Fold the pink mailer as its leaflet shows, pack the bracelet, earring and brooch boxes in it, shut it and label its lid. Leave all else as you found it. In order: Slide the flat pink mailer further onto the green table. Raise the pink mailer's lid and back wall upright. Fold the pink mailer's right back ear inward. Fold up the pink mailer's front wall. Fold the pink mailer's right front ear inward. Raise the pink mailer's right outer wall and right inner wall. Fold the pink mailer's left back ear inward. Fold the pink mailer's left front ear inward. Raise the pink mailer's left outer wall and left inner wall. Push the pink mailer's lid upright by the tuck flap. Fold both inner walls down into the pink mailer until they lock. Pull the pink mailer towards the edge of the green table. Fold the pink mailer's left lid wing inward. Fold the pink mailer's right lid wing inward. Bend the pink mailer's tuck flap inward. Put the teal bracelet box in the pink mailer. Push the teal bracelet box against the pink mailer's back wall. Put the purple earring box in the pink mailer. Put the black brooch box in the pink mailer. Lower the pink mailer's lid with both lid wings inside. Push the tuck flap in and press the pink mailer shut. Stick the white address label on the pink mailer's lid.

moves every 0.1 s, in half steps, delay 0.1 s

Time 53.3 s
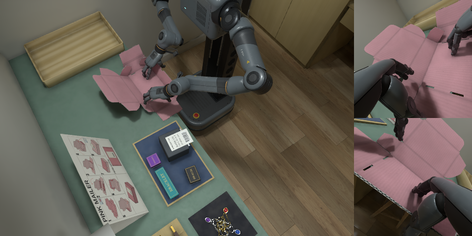C563 R465815483500600500418500442096t517482618i529605624m506608625r487540566e473776586 L473802425494599510600506495096t516514621i529393623m506393625r482393621e577716398

L482526429515466495500i500501500e488504497
L483536450516468496500t500499501e485518498
L493542489516474496500e498538503
L505544526516480496500e509548508
L524528542e526532511
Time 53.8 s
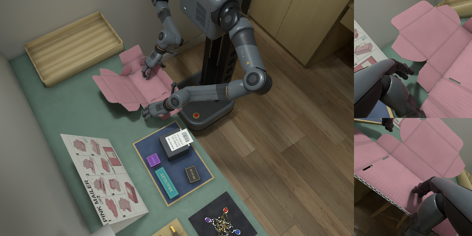C563 R465816483500600500418500442096t517481618i529605624m506607624r487540566e473776586 L471810415494597523597501524096t517513622i529394623m506393625r482393621e576722398

R495526504504500493500t499503501m500499502 L538510546e538508511
L543502549500500500500
L540500551
L526498555i500502501
L509498559
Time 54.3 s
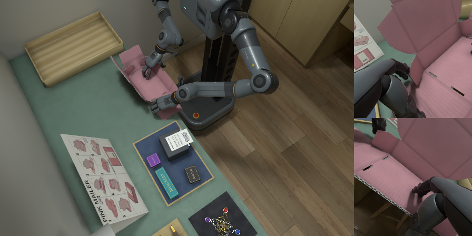C563 R465816483500600500418499443096t516481618i529605624m506607625r487540566e473776587 L482811428493597524596500527096t517513622i529393623m506393625r482393621e586724401

L490496552i500502501
Rt500502501 L484496535
L505492484i500502500
Rm500499501 L531490435502504501500
L541498427500512512500i500499500
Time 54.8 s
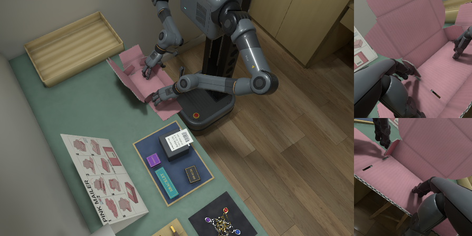C563 R465816483500600499418499443096t516481618i529605624m506607625r487540566e473776587 L483808434493597525596500527096t517513622i529396624m506393625r482393621e588721402

L539506442500520523500i500498500
L537514452501524526500
L537518457501526526500
L537518461498524527500
L534518474496518530500
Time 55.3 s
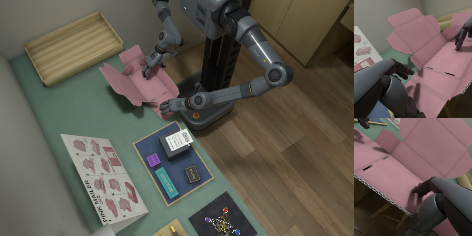C563 R465816483500600500418499443096t516481618i529605624m506607625r487540566e473776587 L494810420477593528597522507096t517513622i529394624m506393625r482393621e603724410

L528518507491508532500
L524518538488496532500
L521516552486488531500
L518516552484486530500
L509508552484486530500
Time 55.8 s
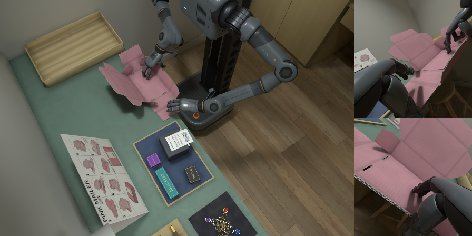C563 R465816483500600500418499443096t516480618i529605624m506607624r487540566e473776587 L501814426450585518587550502096t517513622i529394624m506393625r482393621e620745438

L498496550485482529500
L486484547488478528500
L477474547489476526500
L473468547490476524500
L473468547492476525500
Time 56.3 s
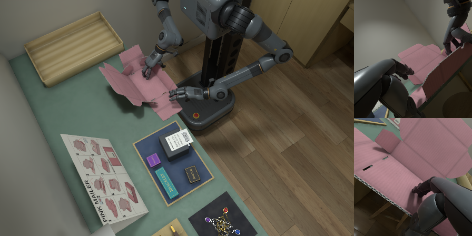C563 R465816483500600500418499443096t516480618i529605624m506607624r487540566e473776587 L499809440428569495569572509096t517513622i529394624m506393625r482393621e621758477

L471470546492478525500
L468470539491482523500
L461472512497500510500e484514504
L451476485502518497500e507524418
L446480473501518494500
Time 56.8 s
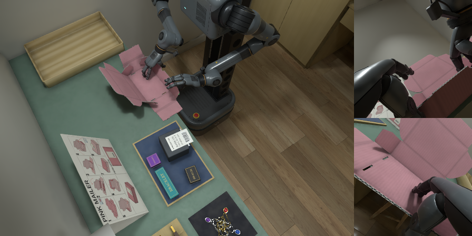C563 R465816483500600499418499442096t517481618i529605624m506608624r487540566e473775587 L490799448419556483555583511096t517513622i529394624m506393625r482393621e615762488

R496524502 L445486479502510497500
Rm500497502 L444488497
Rt499502500 L446490512t500497501
Rm500495502 L458492524
Rm500494502 L475494527
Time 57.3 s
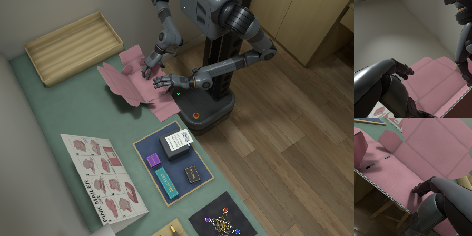C563 R465816483499600500418499443096t517482618i529605624m506610624r487540566e473776586 L476795447419558490557582507096t516515621i529394624m506393625r482393621e608769481

L508500502t501496501
Rt499502501m500493502 L539506477t502497501
Rm500492502 L558512469500500500500
L557516473
Rm500492503 L534512485t500501500
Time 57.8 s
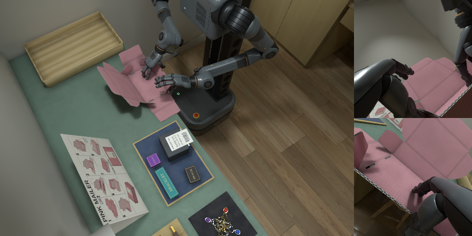C563 R465816483499600500418499443096t517482618i529605624m506610624r487540566e473775586 L485796445419558489557582507096t517511622i529394624m506393625r482393621e615764481

Rm500491503 Lt500502500
L497502498
Rm500490502 Lt500501500
hold
Rm500490502
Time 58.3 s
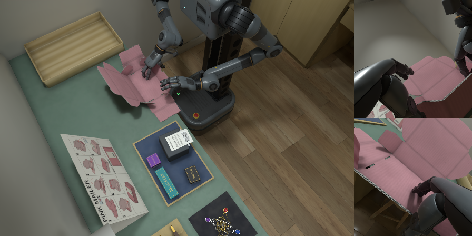C563 R465816483499600500418499443096t516482618i529605624m506609624r487540566e473775586 L487797444419558489557582507096t517513622i529394624m506393625r482393621e616763481

Rm500489503 L497502498
L495504497
Rm500488503
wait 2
Rm500487503
Lr501508501
Lr503538497
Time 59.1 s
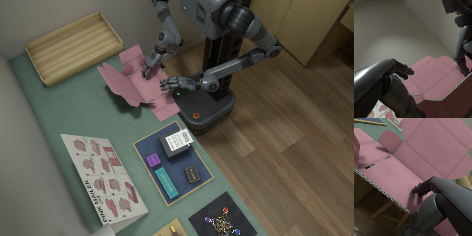C563 R465816482499600500418499443096t516482618i529605624m506609624r487540566e473775586 L487798443419558489557582507096t517513622i529394624m506393625r482393621e616763480

Rm500486502 Lr505562471
Lr504553451
Lr501525456
Rt498502501 Lr500505477
Rm500486503 Lr500502492
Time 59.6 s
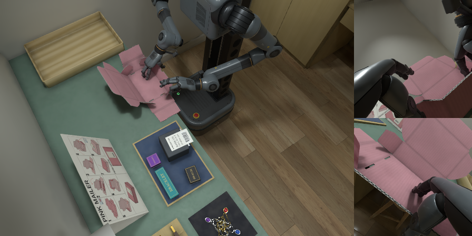C563 R465816482499600500418499442096t516482618i529605624m506608624r487540566e473775586 L487798443419558489557582507096t517513622i529394624m506393625r487460574e616763481

Rm500485503 Lr500500495
Rt499501500 L514518496500504504500t500495502i499505501m500505500
L547548488502514513500t500489502i499511501m500511500
R500524507 L571568482502520520500t499489502i499512501m500512500r500500499
L578574478501520522500t499490500i499511500m500512500
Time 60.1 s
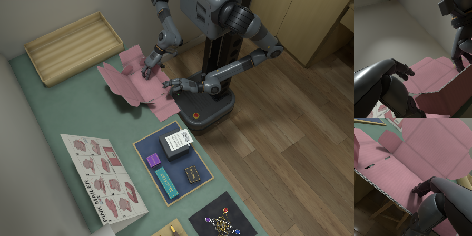C563 R465816482499600500418499442096t516481618i529605624m506608624r487540566e473776586 L494804442415552495552585504087t517505624i528403625m506401625r487460567e618762475

Rm500484502 L566574483502510517500t500490500i499511500m500512500
L543572490501492510500t500490500i499510500m500512500
Rt500502501 L521566501499476502500t500495500i500504500m500505500
L507560504500468496500t500497500i500503500m500504500
L500556504500464493500t500497500
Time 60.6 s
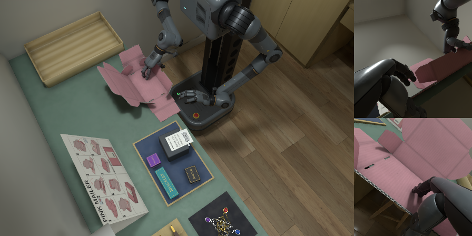C563 R464816482499600500418499443096t516481618i529605624m506608624r487540566e473775586 L507823439410543491542590506060t517493624i527417625m506416625r487460567e612766479

Rm500484503 L498554503500462493500t500497500
L491550499499464495500t500501500e460518553
L479546492499468495500t500494499i500504499m500503499r500500499e459520529
L465534481500476496500t500499500i500500499m500500499r500499500e465522505
Rm500483503 L452516472t500495500i500502500m500502500e475522479
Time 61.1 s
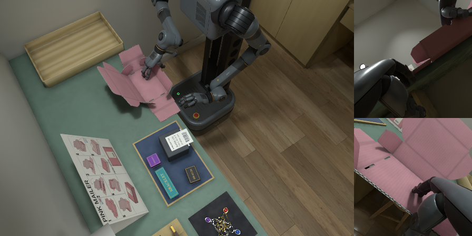C563 R464816482499600500418499442096t516481618i529605624m506608624r487540566e472776586 L505836438420546462542589520052t517488624i527420624m506420624r487460566e601772490

L462492470502504497500t500501500i500498500m500498500e500510465
L490466473501520494500e534488458
L508452479501530494500i500498500m500498500r500501500e554474444
L508456482502534492500e553470427
Rm500483502 L504462481502536492500e544470414
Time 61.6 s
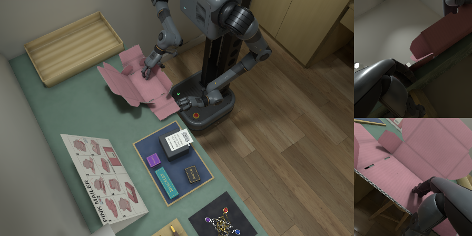C563 R464816482499600499418499442096t516481618i529605624m506608625r487540566e472775586 L500830432418550474548586514054t517488624i527418624m506419624r487460567e610769476

Rt499502501 L497468482502536492500e531472407
L493468484502536492500m500499501
L492464486502536492500
L490462489501536491500
L485460494498536492500m500499500
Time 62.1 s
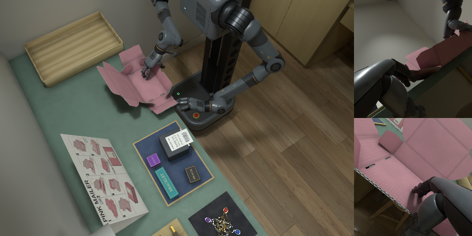C563 R464816482499600500418499443096t517482619i529605624m506606624r487540566e472776586 L500821429418557503557582498054t517489623i527418624m506418625r487460567e615760450

L481462496498536492500
L479464499499536490500
L474466501498536487500
Rm500485502 L472472504495536485500
L469478505493534484500
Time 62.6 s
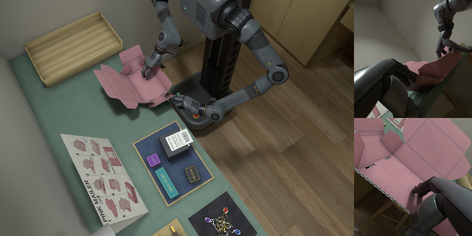C563 R464816482499600500418499443096t517481618i529605624m506606624r487540566e472776586 L496811429430565528560576475054t517489623i527419624m506417625r487460567e609749427

Rm500485503 L468480507492532486500
L466482506492532486500i500498500
Rm500486503 L466486506492534486500
L465490507490534485500i500497500
L463498511488532486500
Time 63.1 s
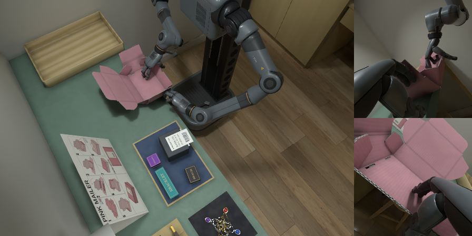C563 R464816482499600500418499443096t516482619i529605624m506606625r487540566e472776586 L488807431451576542558565450054t517489623i527419624m506418625r487460567e594742411

Rt498502500 L460504516486530485500i500498501
L457510521483530485500m500500499
Rm500486502 L459512527486524489500i500501500
Rt499502501 L464516534492512493500
L473514530i500501499
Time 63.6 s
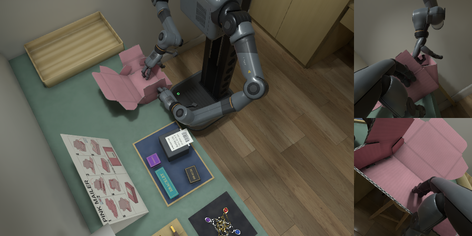C563 R464816482499600500418499443096t516481618i529605624m506607625r487540566e473776586 L479809437471586542549551429054t517489623i527418625m506419624r487460567e578742405

Lm500498501
L494506506
Li500496501
Lm500498501
Rm500487502 Li500495501m500497501
